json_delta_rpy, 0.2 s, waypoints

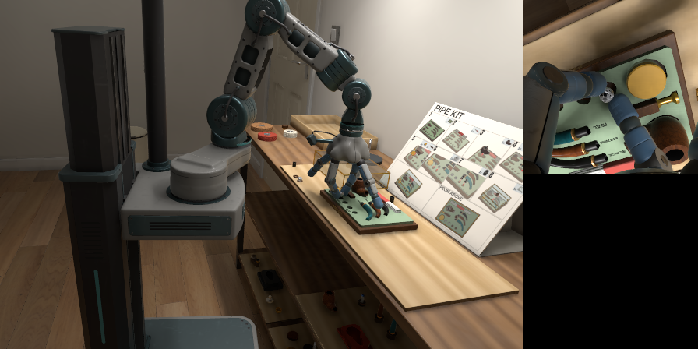R 439 37 52, 0 0 -100, 85 53 0, 10, tips 0 -19 157, 118 0 143, 0 10 158, -118 0 144. Base. Camera 99 -904 474, 12 92 -37, 99 -10 6

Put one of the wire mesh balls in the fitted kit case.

{"arm": {"position": {"x": 0.5, "y": 1.0, "z": -2.1}, "grip": 0.00, "thumb": {"thumb_x": 0.0, "thumb_y": 1.5, "thumb_z": -1.0}, "index": {"index_x": -0.3, "index_y": 0.0, "index_z": 0.2}, "middle": {"middle_x": 0.0, "middle_y": -4.1, "middle_z": -2.3}, "ring": {"ring_x": 0.0, "ring_y": 0.0, "ring_z": -0.6}}}
